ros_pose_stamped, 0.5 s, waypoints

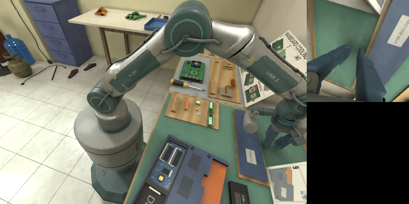R 712 -59 845, 19 -2 -98, -97 17 -20, 20. Base. Camera 291 -409 1360, -10 69 -72, 99 16 2
pose: {position: {x: 0.7116, y: -0.0594, z: 0.8447}, orientation: {x: -0.642, y: 0.761, z: -0.072, w: 0.067}}
gripper: {position: 0.0201}
base: {forward: 0.0000, left: 0.0000, turn_left: 0.000}

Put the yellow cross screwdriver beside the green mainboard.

pose: {position: {x: 0.6989, y: -0.0562, z: 0.8345}, orientation: {x: -0.640, y: 0.762, z: -0.075, w: 0.066}}
